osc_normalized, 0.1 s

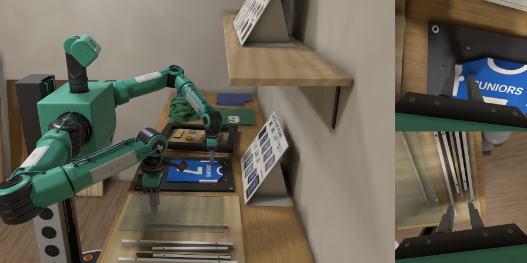R 406 -442 201, -1 1 -100, -1 -100 -1, 30. L 578 235 33, 0 0 -100, 1 -100 0, 25. Base. Camera 581 -1443 831, -4 93 -36, 100 4 -1

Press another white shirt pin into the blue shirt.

[0.000, 0.000, 0.000, 0.000, 0.000, 0.000, 0.45, -0.007, 0.000, 0.012, 0.000, 0.000, 0.000, 0.54, 0.000, 0.000, 0.000]
